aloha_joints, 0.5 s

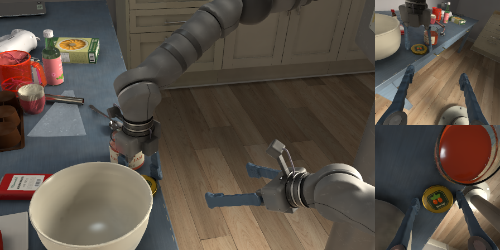R joints 79 -16 -122 31 -92 79 -117, 615 85 14, 0 0 -100, -64 -77 0, 101. L joints -14 50 -24 131 -153 35 -9, 411 142 74, 62 -61 -50, -70 -71 0, 124. Camera 550 833 694, -4 -83 -56, -100 2 5
[-0.252, 0.874, -0.421, 2.283, -2.676, 0.607, -0.165, 1.00, 1.385, -0.279, -2.131, 0.535, -1.602, 1.371, -2.044, 0.82]

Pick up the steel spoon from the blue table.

[-0.252, 0.874, -0.421, 2.284, -2.677, 0.608, -0.165, 1.00, 1.568, -0.164, -2.112, 0.803, -1.605, 1.407, -1.923, 0.64]
